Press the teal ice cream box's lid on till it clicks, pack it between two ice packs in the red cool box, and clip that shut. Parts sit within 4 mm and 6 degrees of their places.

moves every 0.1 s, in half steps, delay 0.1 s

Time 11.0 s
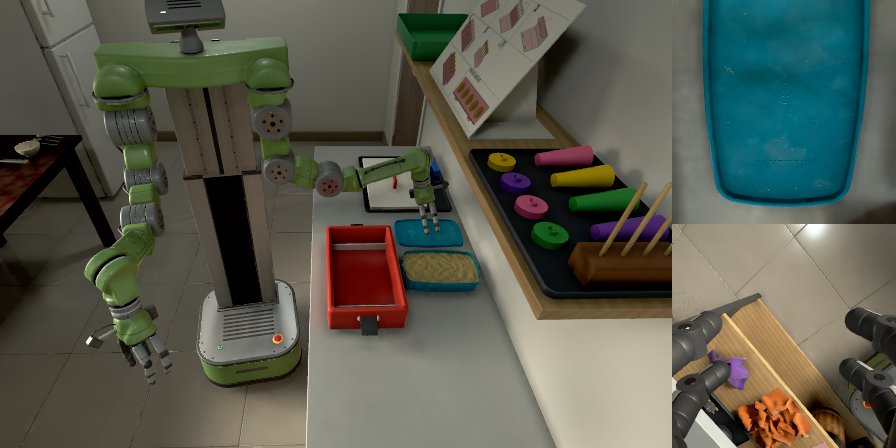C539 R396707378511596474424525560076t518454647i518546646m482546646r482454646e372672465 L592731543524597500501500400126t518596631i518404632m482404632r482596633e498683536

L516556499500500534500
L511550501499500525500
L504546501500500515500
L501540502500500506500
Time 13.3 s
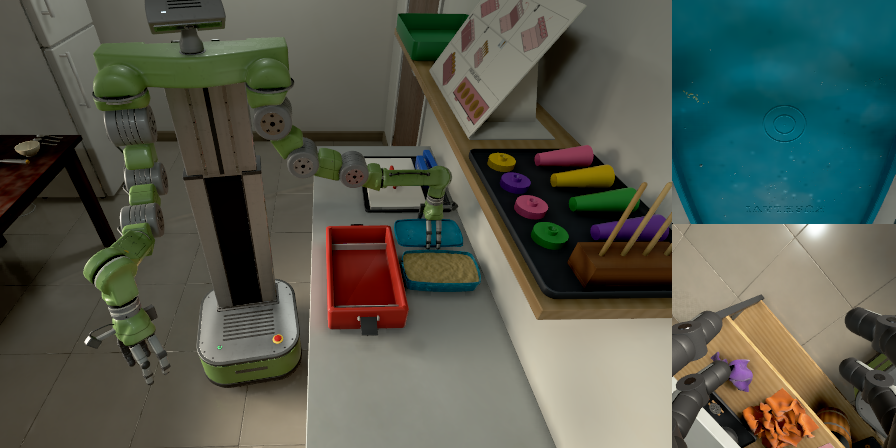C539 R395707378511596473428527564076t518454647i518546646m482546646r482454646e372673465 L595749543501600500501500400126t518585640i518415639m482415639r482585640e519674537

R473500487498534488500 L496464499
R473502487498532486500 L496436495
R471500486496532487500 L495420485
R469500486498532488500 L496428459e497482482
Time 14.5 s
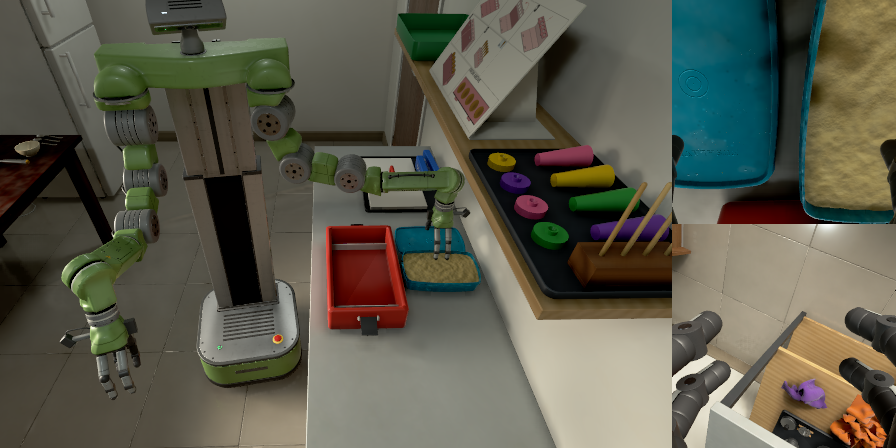C539 R385708371513593465468537587076t518454647i518546646m482546646r482454646e367677465 L594731508502600498500498400126t518579643i518422644m482422644r482578644e516669523

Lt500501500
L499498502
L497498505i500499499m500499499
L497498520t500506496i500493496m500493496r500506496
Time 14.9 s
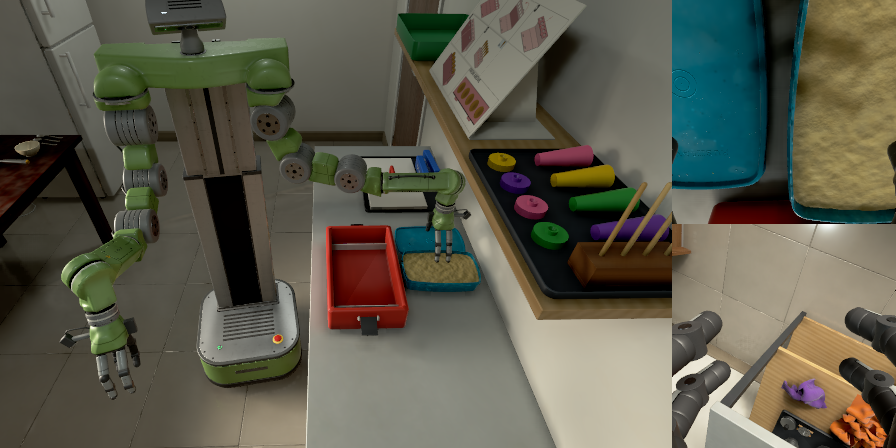C539 R385708371513593465468538587076t518454647i518546646m482546646r482454646e367677465 L594731507502600497500497400126t518581643i518420643m482420643r482580643e516669522

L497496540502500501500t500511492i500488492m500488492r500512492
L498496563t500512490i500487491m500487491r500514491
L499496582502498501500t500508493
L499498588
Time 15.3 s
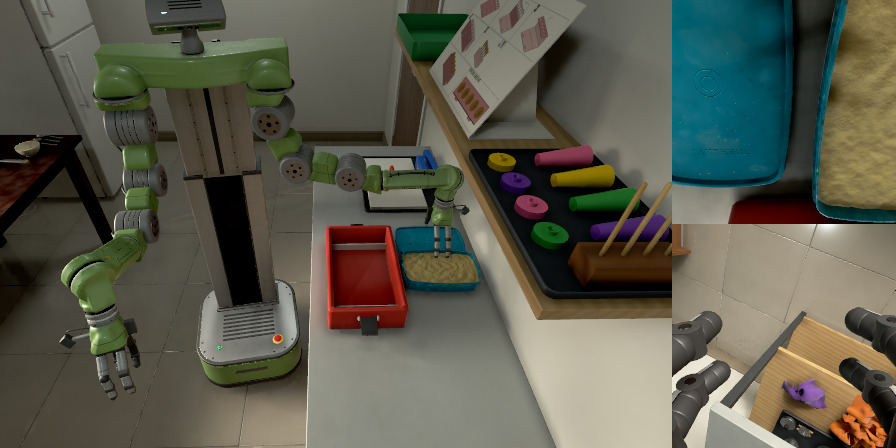C539 R385708371513593465468537587076t518454647i518546646m482546646r482454646e367677465 L594731515501600498500498400126t518591636i518410637m482410636r482590636e516669526

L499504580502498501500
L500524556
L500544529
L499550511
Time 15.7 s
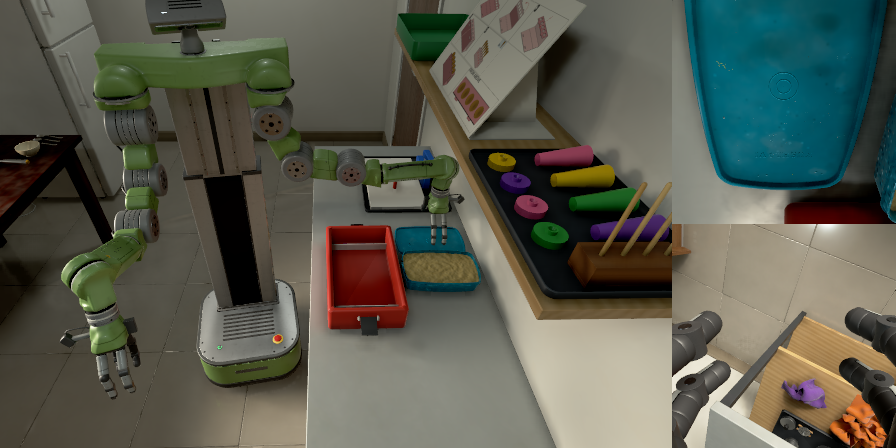C539 R385707372513593465468538587076t518454647i518546646m482546646r482454646e367677465 L594733532500600499501499400126t518595632i518405633m482405633r482595633e517670532

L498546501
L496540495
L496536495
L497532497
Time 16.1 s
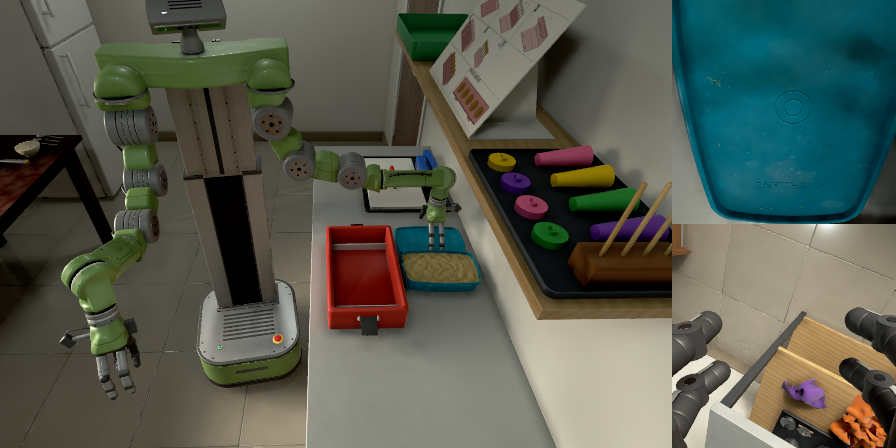C539 R385708371513593465468537587076t518454647i518546646m482546646r482454646e367677465 L594744532500600500501500400126t518595632i518405633m482405633r482595633e517673532

L498526501500500500500
L498514501
hold
hold
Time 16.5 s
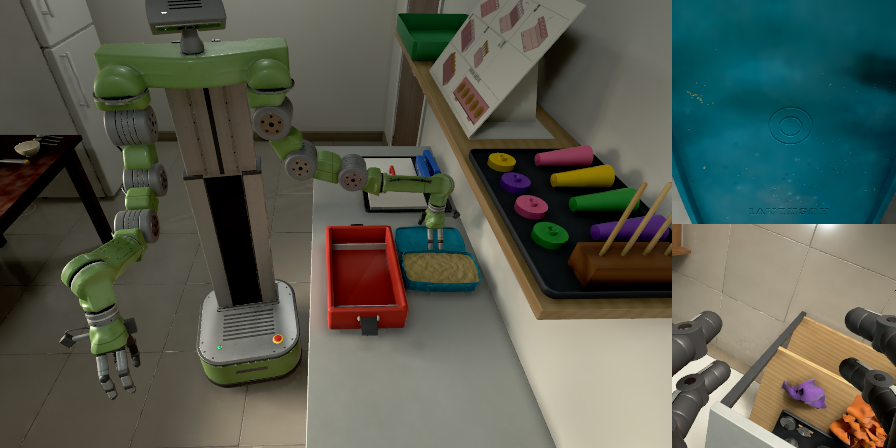C539 R385708371513593465468537587076t518454647i518546646m482546646r482454646e367677465 L594750532500600500501500400126t518595632i518405633m482405633r482595633e518674532

hold
hold
Lt500497503i500503502m500503502r500498501
Lt500492507i500509506m500509506r500492505
Lt500488509i500512508m500512508r500489507
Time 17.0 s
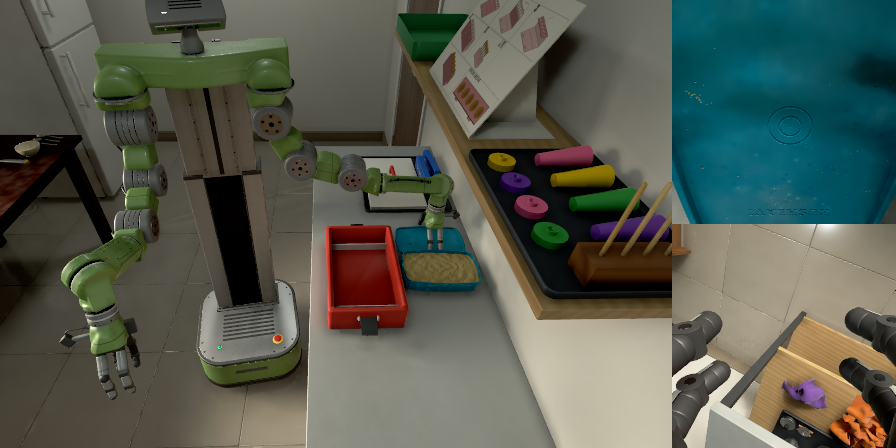C539 R385708371513593465468537587076t518454647i518546646m482546646r482454646e367677465 L594750532500600500501500400126t518594633i518406633m482406634r482595633e518675532

Lt500489508i500511507m500511507r500489507
Lt500493504i500506504m500506504r500494504
Lt500498501i500502501m500502501r500498501
Lt500492503i500512505m500511505r500489505
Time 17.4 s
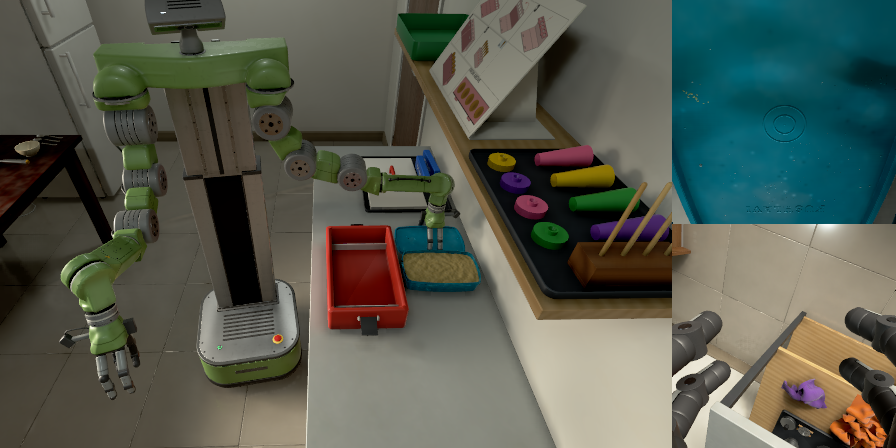C539 R385708371513593465468537587076t518454647i518546646m482546646r482454646e367677465 L594749532500600500501500400126t518587639i518413639m482413639r482587639e518674532

Lt500485506i500522509m500522509r500479508
L496506501t500481507i500529510m500529510r500472510
Lt500482507
Lr500474509
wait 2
L496488501
L497466503e496498499
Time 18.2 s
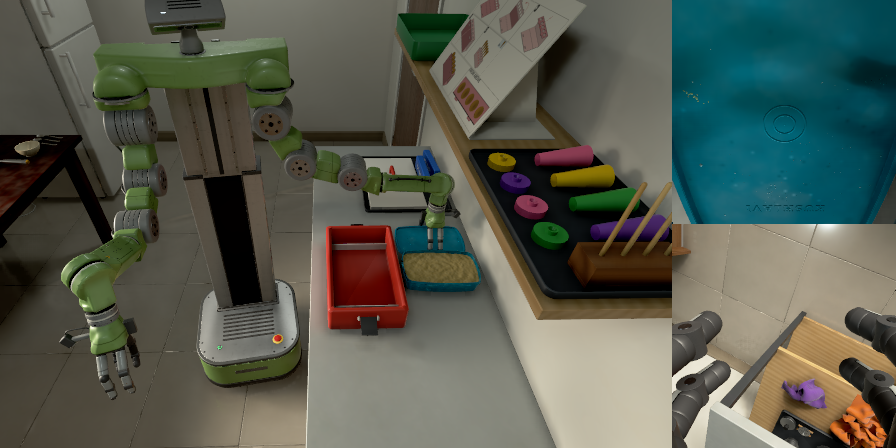C539 R385708371513593465468537587076t518454647i518546646m482546646r482454646e367677465 L594749532500600500501500400126t518585640i518415639m482415640r482585639e518674532

L499440502e496494499
L498426501e498482499
L498428492499500498500
L499438477
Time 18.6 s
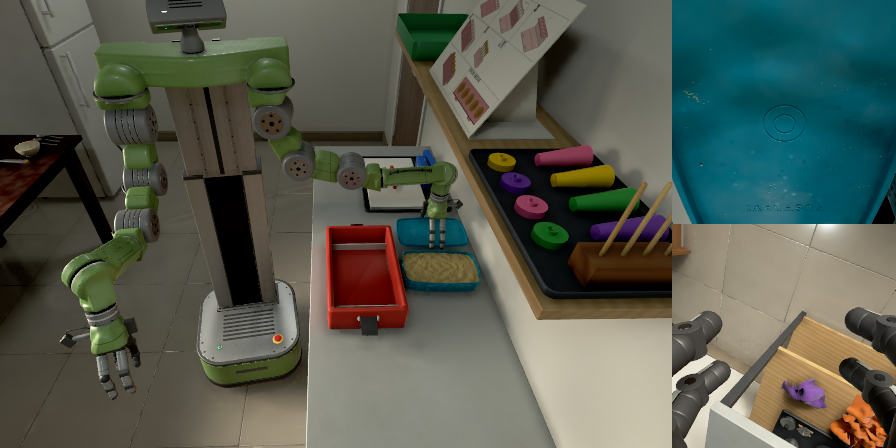C539 R385707371513593465468537587076t518454647i518546646m482546646r482454646e367676465 L594738532500600500501500400126t518585640i518415639m482415640r482585639e517673532

L495464449498502501500
L496488424498502499500
L495500414498502499500
L495502414498502499500
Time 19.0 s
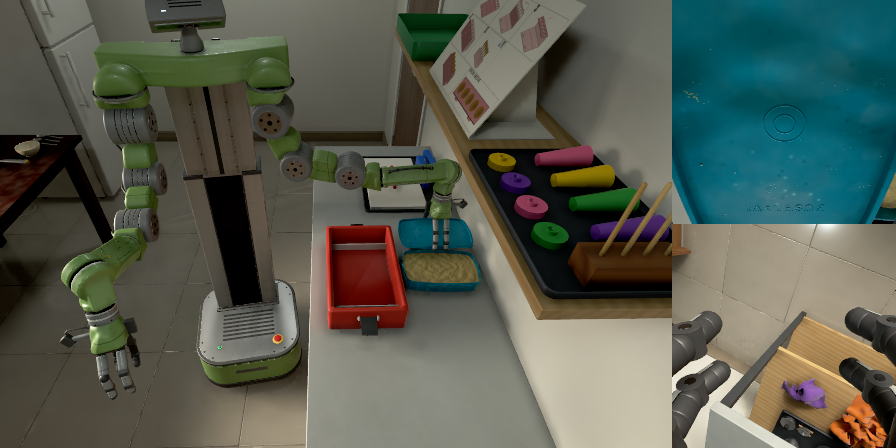C539 R385708371513593465468537587076t518454647i518546646m482546646r482454646e367676465 L594730519502600499500499400126t518585640i518415639m482415640r482585639e516670528

L495502414496500499500
L493502414495500497500
L495502420
L495502426498502499500
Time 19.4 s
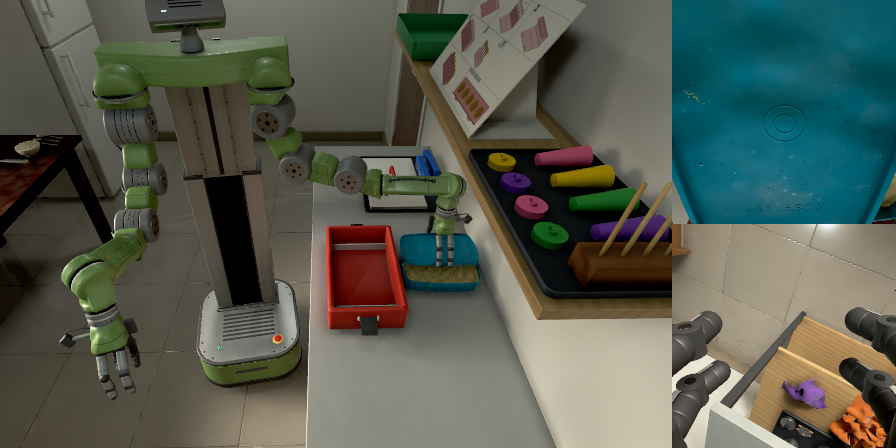C539 R385708371513593465468537587076t518454647i518546646m482546646r482454646e367676465 L593731501503600497500497400126t518585640i518415639m482415640r482585639e516668520

L497504440498502499500
L496510459
L497506482498500499500
hold
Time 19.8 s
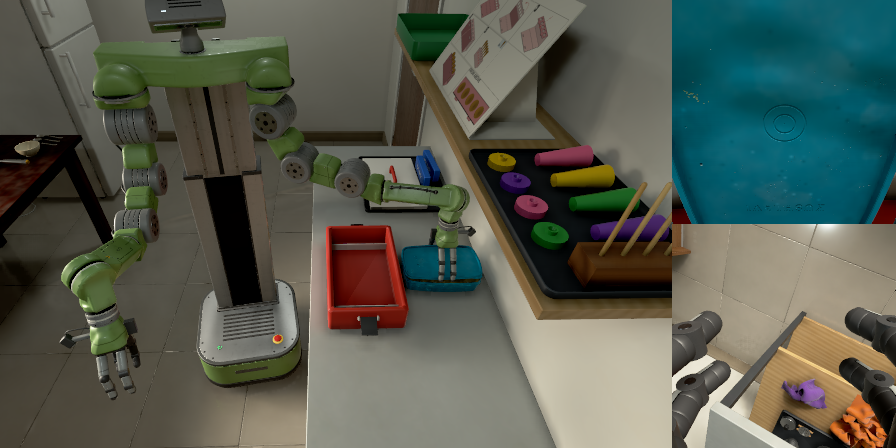C539 R385708371513593465468537587076t518454647i518546646m482546646r482454646e367676465 L593733487503600496498496400126t518585640i518415639m482415640r482585639e517667514

hold
hold
L496504501
L496510501
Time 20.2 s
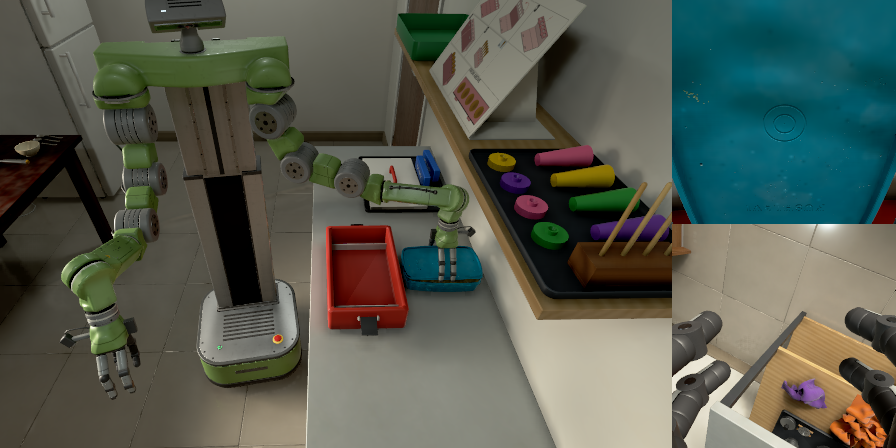C539 R385708371513593465468537587076t518454647i518546646m482546646r482454646e367676465 L593733487504600495499495400126t518585640i518415639m482415640r482585639e517667514

hold
L498500501
L499500498
L501500496
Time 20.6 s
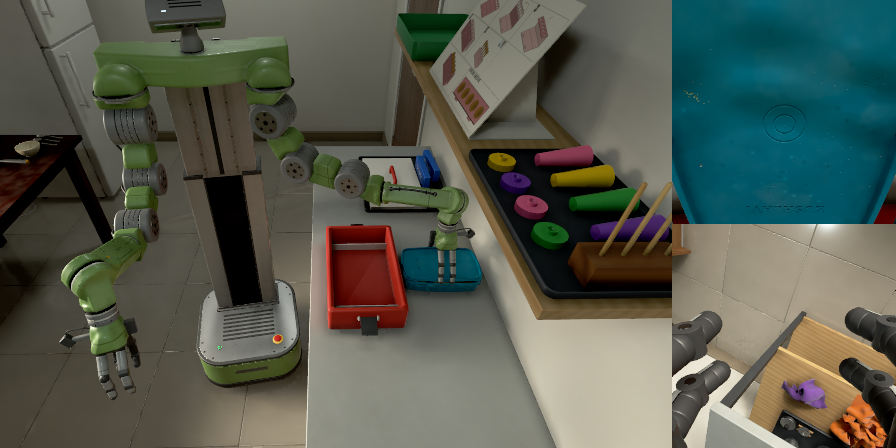C539 R385708371513593465468537587076t518454647i518546646m482546646r482454646e367676465 L593735487504600495499495400126t518585640i518415639m482415639r482585639e517668514

L503498495
L505498496
L505502496502500499500e510500493
L502504499504500501500e512498490
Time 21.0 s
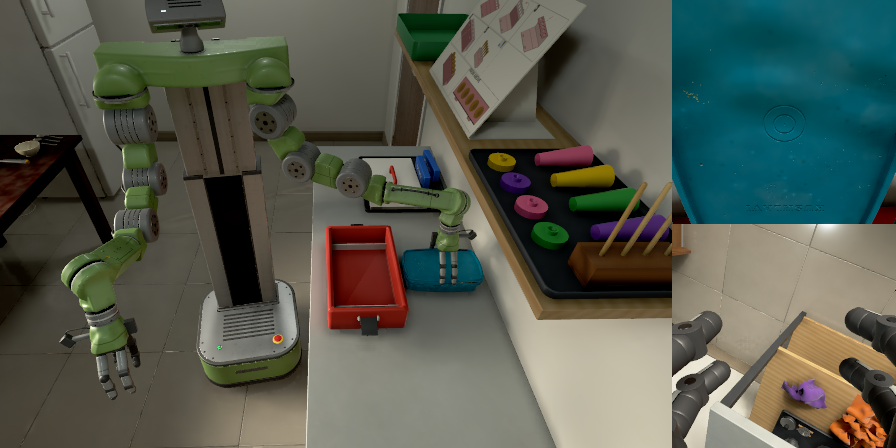C539 R385708371513593465468537587076t518454647i518546646m482546646r482454646e367676465 L594735486503600495498495400126t518585640i518415639m482415640r482585639e518667513

L498506501505500503500e512492490
L498506501505500503500e512490492
L497504503e507496496
L495502504e504500499
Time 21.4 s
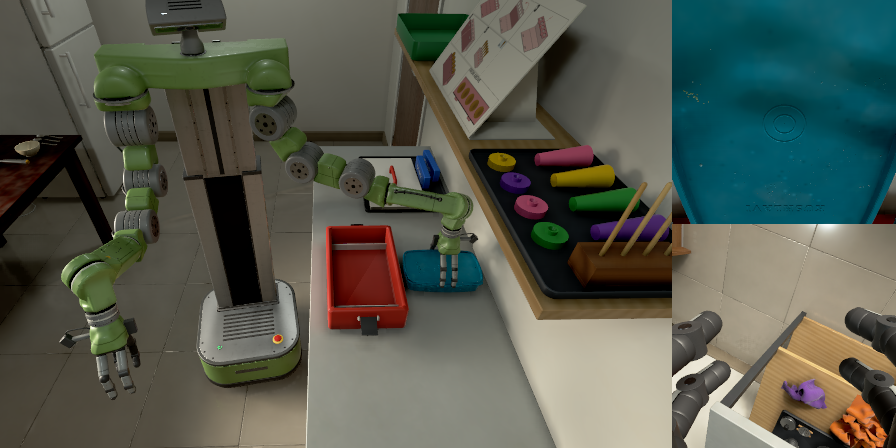C539 R385708371513593465468537587076t518454647i518546646m482546646r482454646e367677465 L594737486501600499498499400126t518585640i518415639m482415639r482585639e520666511

Le502500499
L495500504
hold
L497500503498500501500
hold
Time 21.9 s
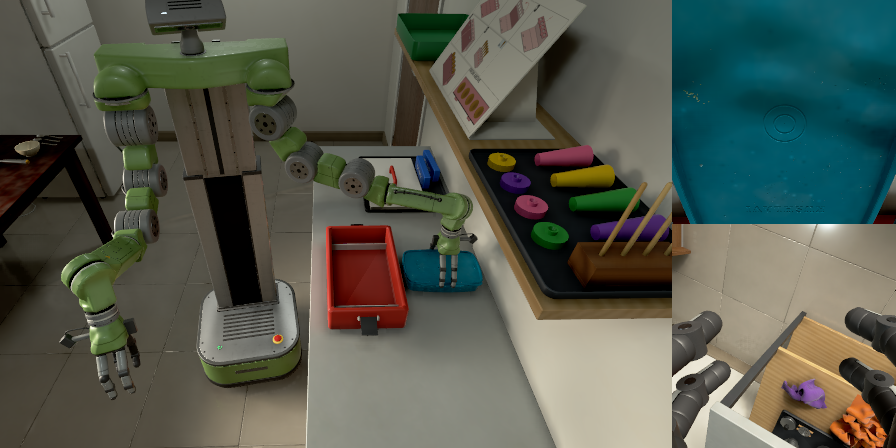C539 R385708371513593465468537587076t518454647i518546646m482546646r482454646e367677465 L594737486501600500498500400126t518585640i518415639m482415640r482585639e520666511

hold
L495506504
L495514504
L493520504
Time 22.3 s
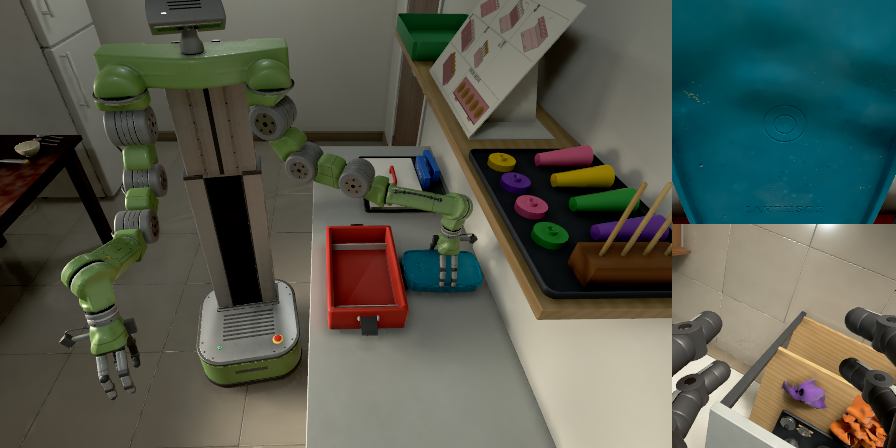C539 R385708371513593465468537587076t518454647i518546646m482546646r482454646e367677465 L594738486501600500498500400126t518585640i518415639m482415639r482585639e520666511

L493526504
L491530505
L491534505
hold
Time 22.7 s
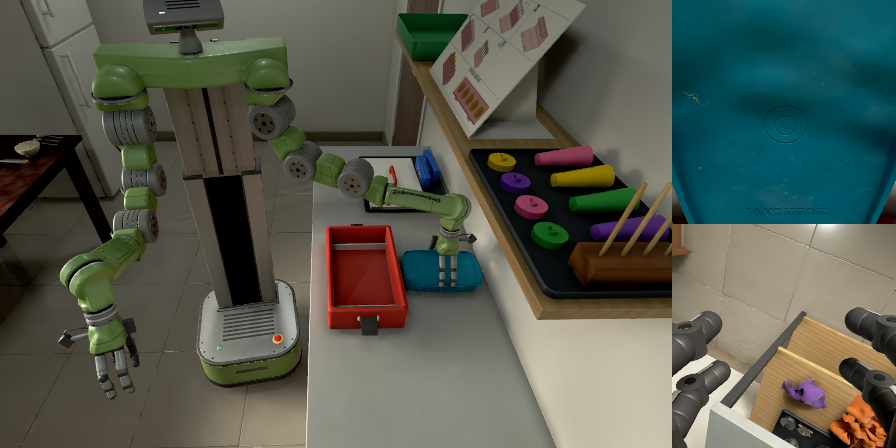C539 R384708371513593465469538587076t518454647i518546646m482546646r482454646e367677465 L594738486502600499498499400126t519586639i518415640m482415639r482586639e520666511

hold
L495510504499500502500
L497486503500500500500e492506502
L500454500e492498502
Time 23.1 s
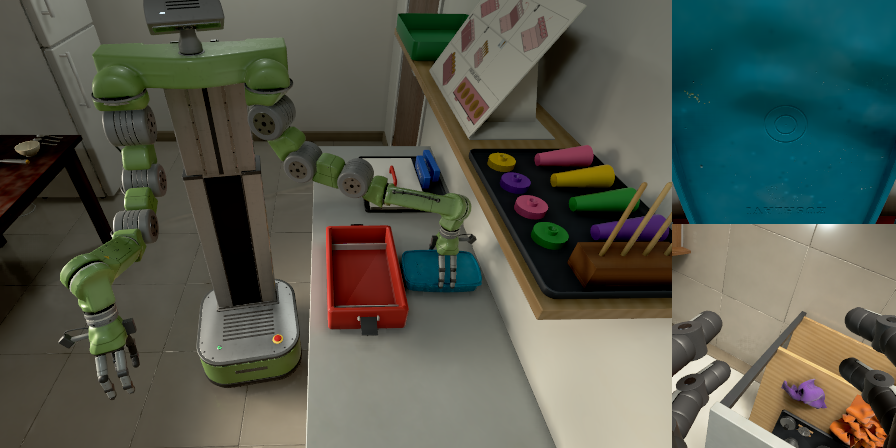C539 R385708371513593465468537587076t518454647i518546646m482546646r482454646e367677465 L593738486502600500498500400126t519586639i518416640m482415640r482586639e520666511

L500418500
L500394500497500497500
L494390502
L487396500499506498500
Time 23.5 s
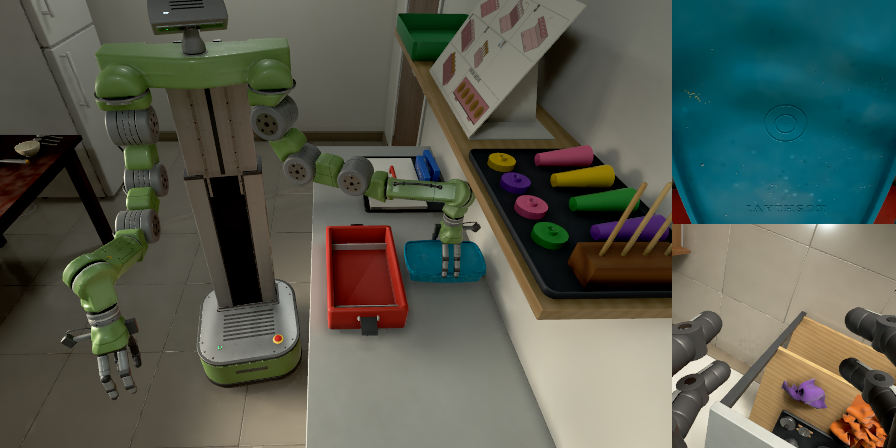C539 R385708371512593465468537587076t518454647i518546646m482546646r482454646e367677465 L594723486502600499498499400126t518585640i518416640m482416640r482586639e518663512

L480408497500514500500
L466436498500524500500
L453456497500532500500
L444466496501536502500
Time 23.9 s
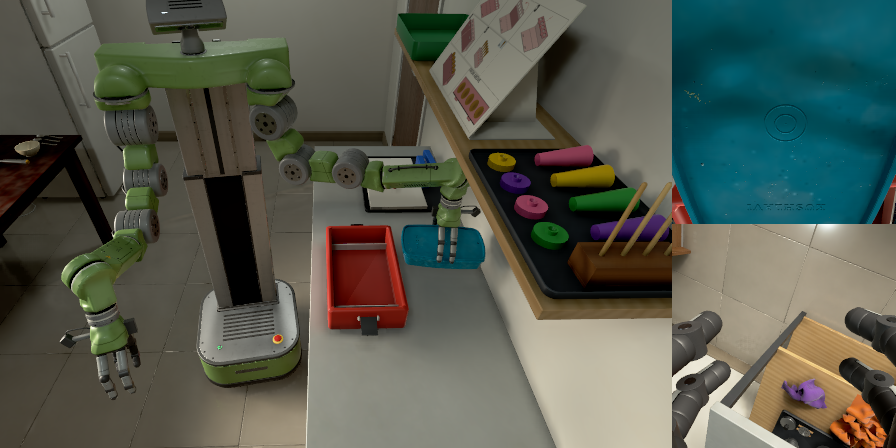C539 R385708371513593465468537587076t518454647i518546646m482546646r482454646e367677465 L588708485503600499485500401126t518585640i518416640m482416640r482586639e515657512

L443466496500536500500
L443470496500536500500
L443474496501536502500
L445478498501536502500
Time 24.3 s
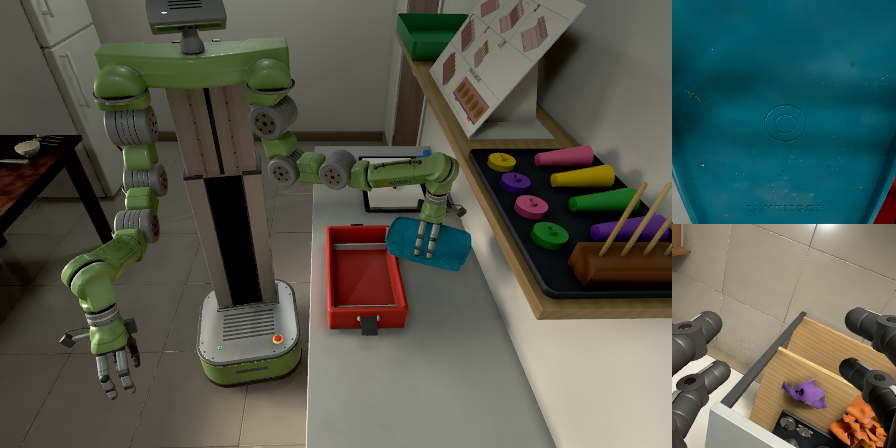C539 R385708371513593465468537587076t518454647i518546646m482546646r482454646e367677465 L576704484502600499458500409126t518585640i518416640m482416640r482586639e505659513

L447480497500536500500
L444482496500536500500
L443486496499536502500
Re501498498 L443490496499536502500e466516506
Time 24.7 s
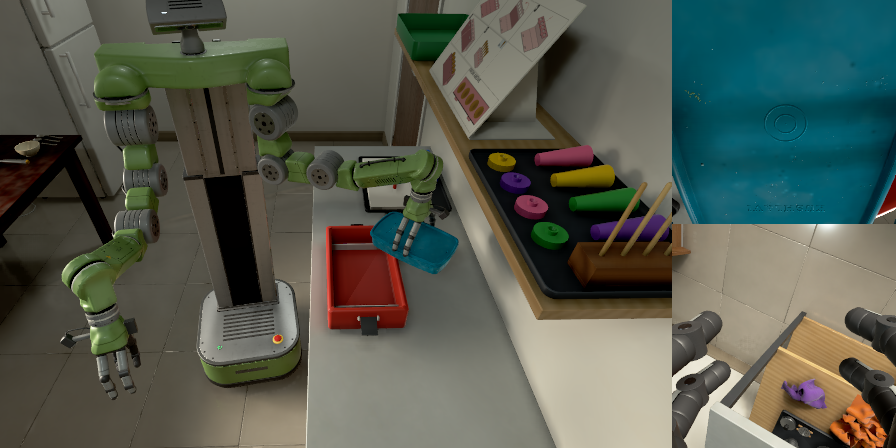C539 R385708371512593465468537587076t518454647i518546646m482546646r482454646e367677465 L564702484502600499436500424126t518585640i518416640m482416640r482586639e496661515

Re501496498 L444492496500536500500e468524503
L444496496500536500500
L444498496500536500500
L444502496501536502500
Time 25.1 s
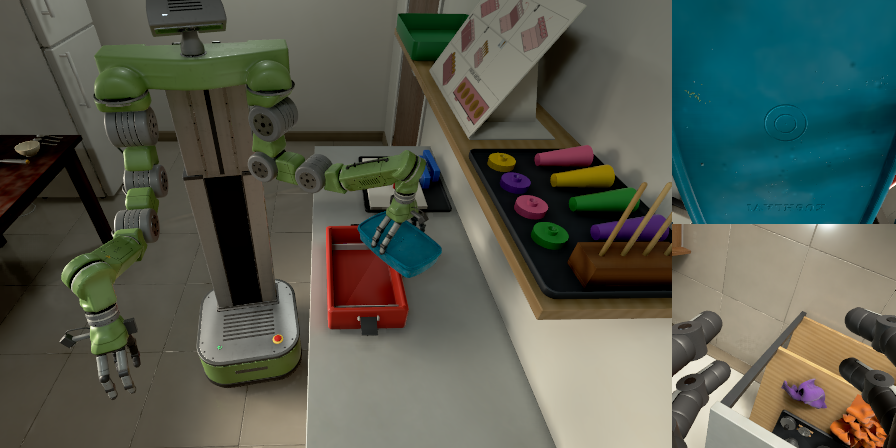C539 R385708371513593465468537587076t518454647i518546646m482546646r482454646e367676465 L552703483501600499417500444126t518585640i518416640m482416640r482586639e488665517

L444504496499536502500
L444508496498536501500
L444510496500536500500
L443512498501534502500
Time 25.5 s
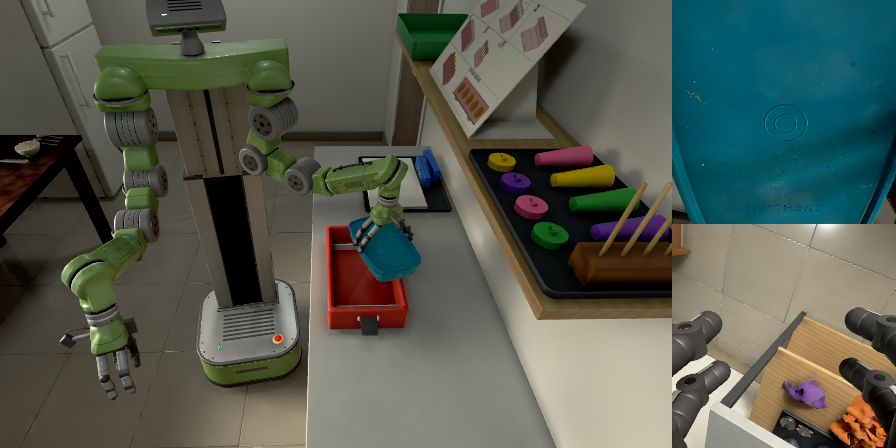C539 R385708371513593465468537587076t518454647i518546646m482546646r482454646e367676465 L540706481501600498405500469126t518585640i518416640m482416640r482586639e479670520

L445514498499534502500
L451512498498532501500
L458508498500526500500
L475502499500514500500
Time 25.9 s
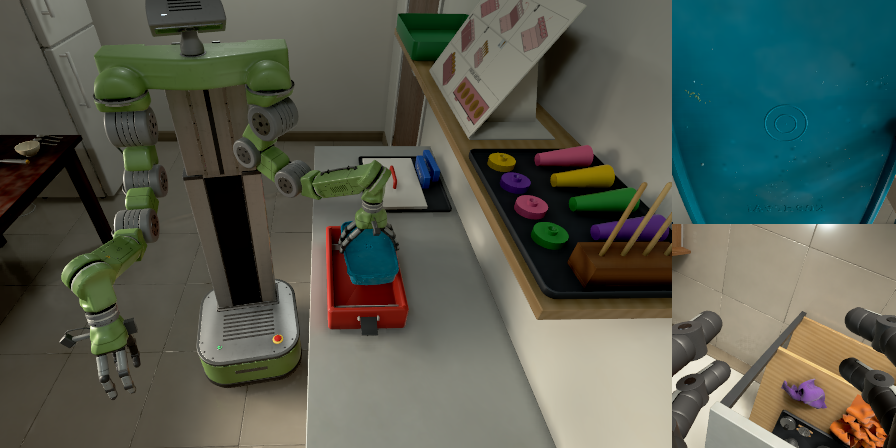C539 R385708371513593465468537587076t518454647i518546646m482546646r482454646e367676465 L530709481500600498400500491126t518585640i518416640m482416640r482586639e471675523

hold
L499496502501500502500
hold
hold
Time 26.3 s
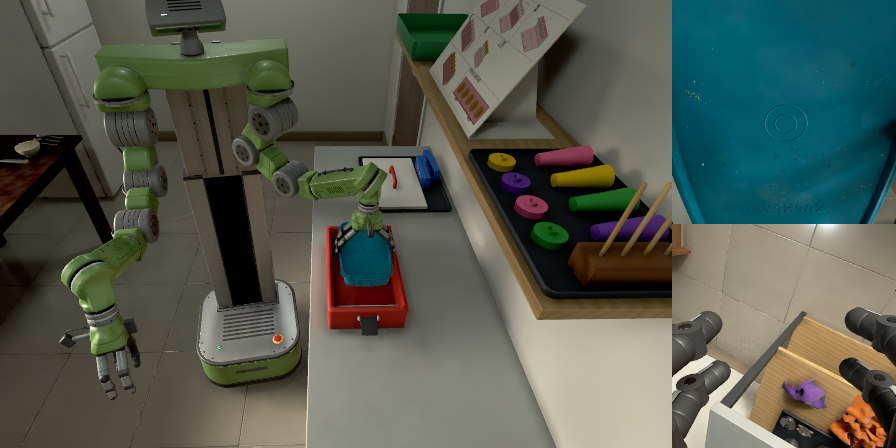C539 R385708371513593465468537587076t518454647i518546646m482546646r482454646e367676465 L527711480499600499400499498126t518585640i518416640m482416640r482586639e469675524

L498510501
L498530501
L498546501502500499500
L500552500
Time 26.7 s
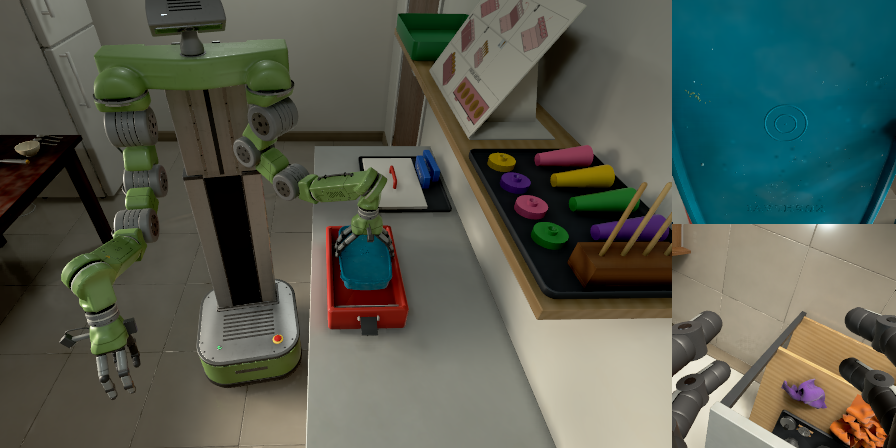C539 R385708371513593465468537587076t518454647i518546646m482546646r482454646e367676465 L527716480499600499400499498126t518585640i518416640m482416640r482586639e469678524

L499552502e490520507
L499546502
L497534503
L497524503
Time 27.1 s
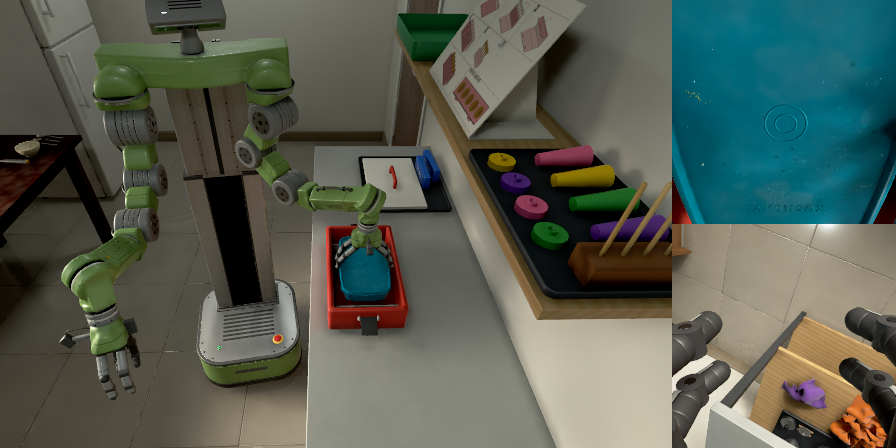C539 R385708371513593465468537587076t518454647i518546646m482546646r482454646e367676465 L528727480499600500400499498126t518585640i518416640m482416640r482586639e468684525

L498516501
L498514501
hold
hold
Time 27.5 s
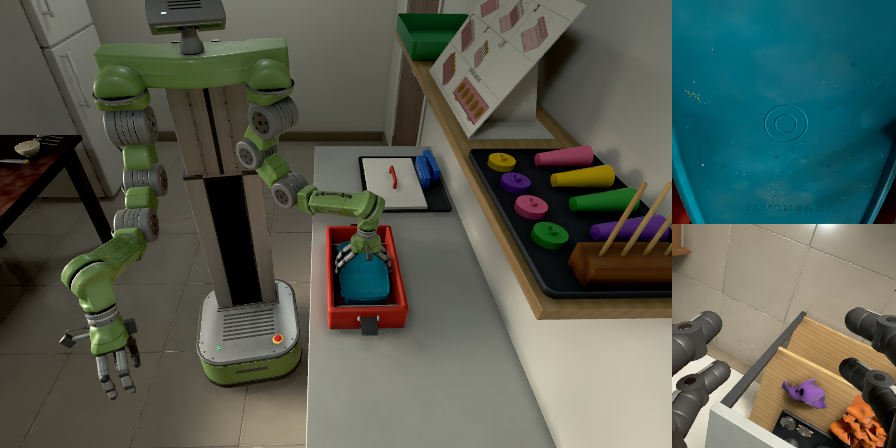C539 R385708371513593465468537587076t518454647i518546646m482546646r482454646e367676465 L528733480500600500400500498126t518585640i518416640m482416640r482586639e467687525

L497496503
hold
L499500502t500486506i500520508m500519508r500480508
Lt500495502i500506503m500506503r500494503
Lt500501500i500499500m500499500r500501500
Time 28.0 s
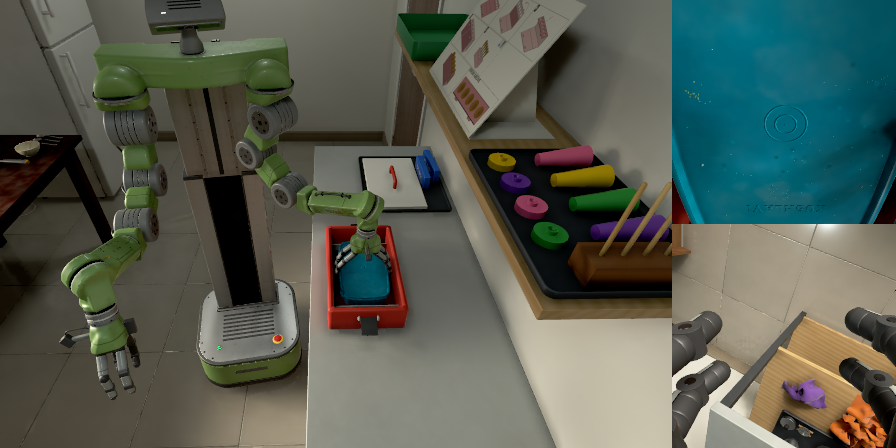C539 R385708371513593465468537587076t518454647i518546646m482546646r482454646e367676465 L527733480500600499400500498126t518586639i518415640m482415640r482586639e467688525

Lt500501499i500499499m500499499r500501499
Lt500502499i500499499m500499499r500502499
Lt500501499m500499499r500501499
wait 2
Lm500501500r500499500
hold
L498496501
L499484502
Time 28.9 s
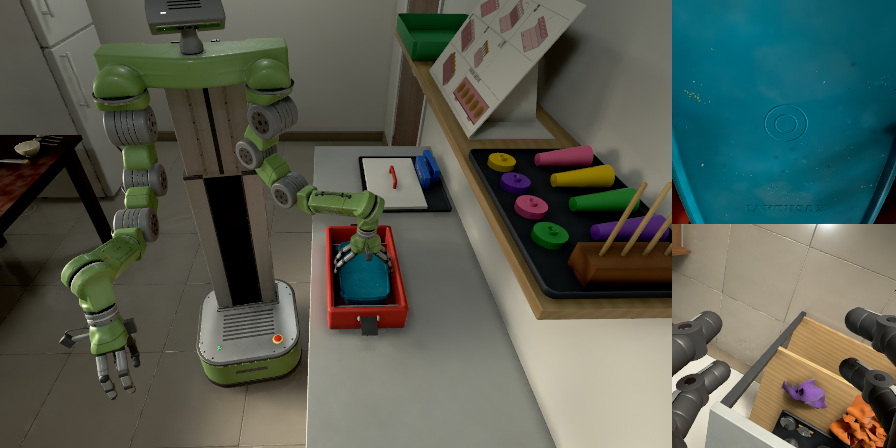C539 R385708371513593465468537587076t518454647i518546646m482546646r482454646e367676465 L527733480500600500400500498126t518588638i518413638m482413638r482588637e467687525

L499468502
L498452501t500501499m500499500
L498442501i500499499m500498499r500501500
L499440502
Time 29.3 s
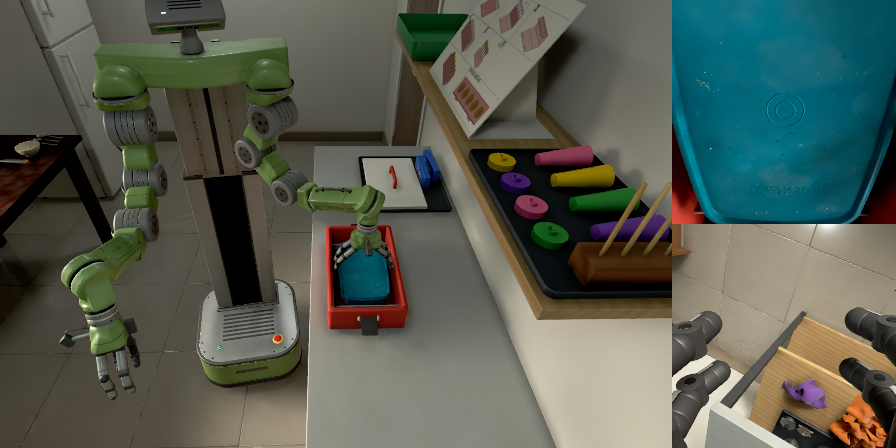C539 R385708371513593465468537587076t518454647i518546646m482546646r482454646e367676465 L527727480500600499400500498126t518588637i518413638m482413638r482588637e467684525

L499446502i500498499
L501458502
L500466500e505484494
L498482501e505494496
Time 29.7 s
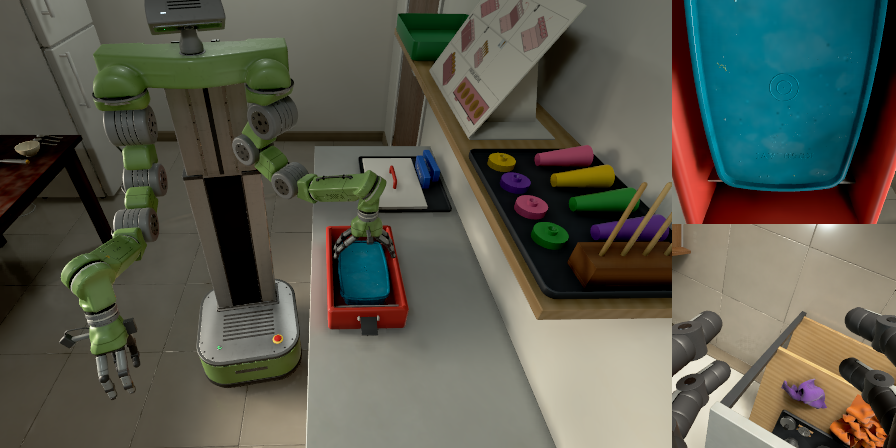C539 R385708371513593465468537587076t518454647i518546646m482546646r482454646e367676465 L527717480500600499400500498126t518589637i518411637m482412637r482589637e468677524

Le503498497
hold
hold
L511498516499514498500t500495504i500506504m500504503r500494504
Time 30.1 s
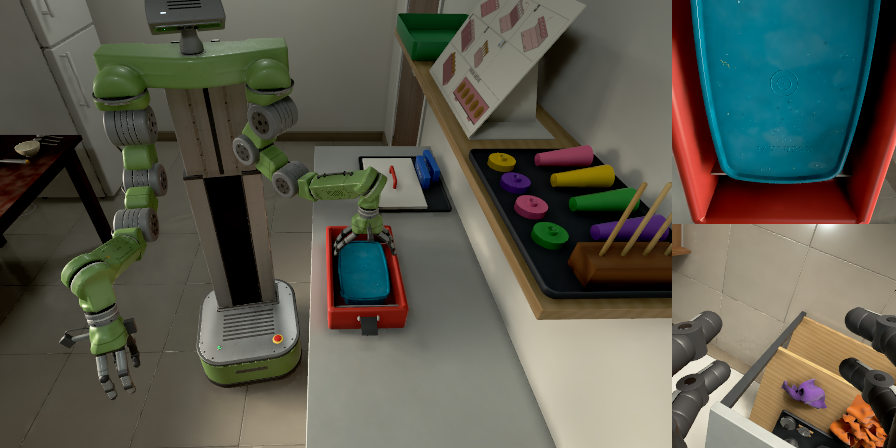C539 R385708371513593465468537587076t518454647i518546646m482546646r482454646e367676465 L527713480499600500400499498126t518589637i518411637m482412637r482589637e469676524

L521498529499530498500t500489508i500512508m500510507r500489508
L525498534499534496500t500488508i500512508m500511508r500488508
L525498536501536496500t500488506i500512506m500511507r500487506
L527498536501536496500t500490503i500513503m500513504r500486503
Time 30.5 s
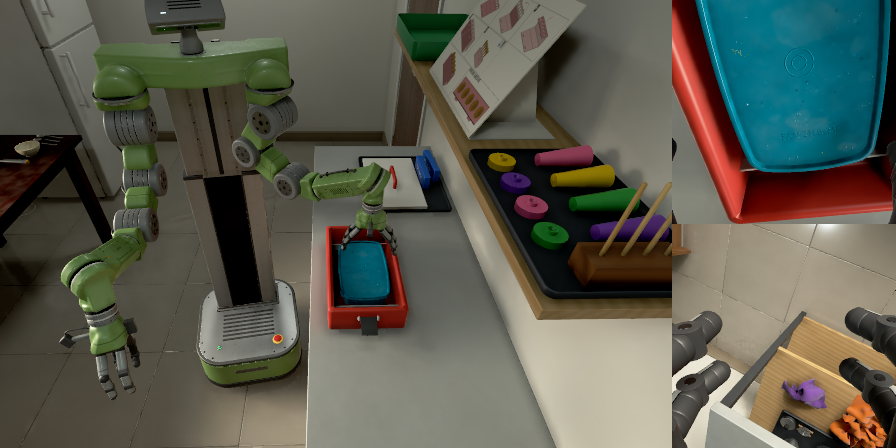C539 R385708371513593465468537587076t518454647i518546646m482546646r482454646e367676465 L531713485501600499401501515126t518580644i518420643m482419643r482580644e470678524

L527496536501536496500t500493501i500512502m500514502r500488501
L525498536503536495500t500496500i500511500m500512500r500489500e509504503
Re501504498 L525498536503536495500t500497500i500512500m500511500r500489500e507496504
L525498536503536497500t500495500i500511500m500511500r500488500e506496505
